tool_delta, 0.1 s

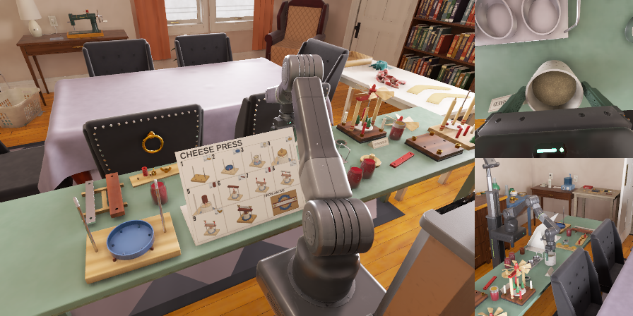R 222 661 1112, 0 100 0, -91 0 -42, 110. Base. Camera 731, 1 56 83, 100 -1 0

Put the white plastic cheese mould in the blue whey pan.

R501500500500500500478 B500500500
